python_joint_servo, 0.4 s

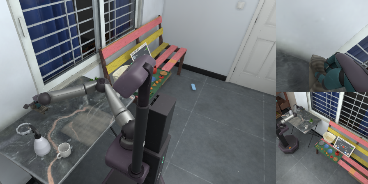R joints 25 71 81 77 -120 72 80, 746 90 835, 24 -9 -97, 91 -32 25, 0, tips 26 44 121, 18 61 125, 4 46 125, -12 47 122, -27 49 109. Torso joints 503. Base. Camera -262 655 1771, 33 -71 -62, -88 -47 7
arm.servo_j([0.433, 1.236, 1.419, 1.350, -2.102, 1.256, 1.401])
arm.gripper.move(0.000)
arm.move_thumb(0.026, 0.044, 0.121)
arm.move_index(0.018, 0.061, 0.125)
arm.move_middle(0.004, 0.046, 0.125)
arm.move_ring(-0.012, 0.047, 0.122)
arm.move_little(-0.027, 0.049, 0.109)
torso.move(0.503)
base.move(0.000, 0.000, 0.000)

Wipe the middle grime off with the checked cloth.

arm.servo_j([0.432, 1.237, 1.418, 1.348, -2.102, 1.255, 1.401])
arm.move_thumb(0.020, 0.068, 0.108)
arm.move_index(0.020, 0.044, 0.118)
arm.move_middle(0.005, 0.037, 0.119)
arm.move_little(-0.028, 0.050, 0.109)
base.move(-0.096, 0.000, -0.002)
